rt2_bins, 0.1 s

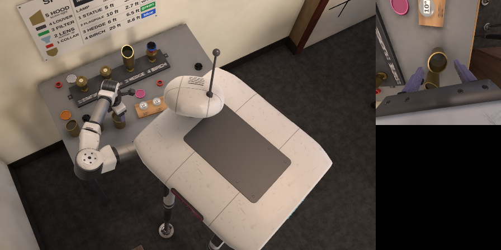R 553 53 121, -1 0 -100, -99 13 1, 75. Base. Camera -163 439 1719, 25 -32 -91, -72 -69 5

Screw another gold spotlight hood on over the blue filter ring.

0 128 129 124 128 128 128 80 128 128 128
